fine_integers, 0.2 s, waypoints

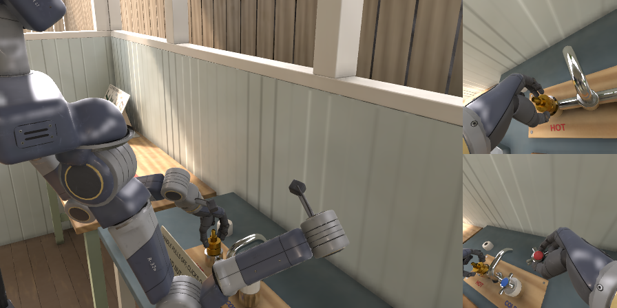R 481 -347 220, 8 71 -70, 99 -11 0, 12, tips 15 28 124, 15 64 125, 6 45 62, -10 43 55, -22 42 51. L 469 -50 92, 0 -1 -100, -100 -9 0, 42, tips 15 -18 124, 24 -74 125, 6 -75 125, -10 -40 66, -21 -39 60. Base. Camera -198 -841 740, 64 69 -35, 73 -68 0
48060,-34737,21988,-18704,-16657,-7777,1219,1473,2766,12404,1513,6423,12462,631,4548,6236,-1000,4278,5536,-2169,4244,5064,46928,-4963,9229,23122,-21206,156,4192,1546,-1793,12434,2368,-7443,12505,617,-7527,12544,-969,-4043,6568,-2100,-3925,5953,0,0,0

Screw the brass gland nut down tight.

48051,-34727,22022,-18702,-16658,-7777,23,1986,6550,10717,2343,2727,10466,628,4547,6245,-1027,4230,5492,-2122,4241,5091,46920,-4977,9152,24896,-19165,75,3512,1538,-2007,12436,2398,-7189,12503,617,-7036,12544,-973,-4046,6519,-2132,-3919,5893,6,-4,-2
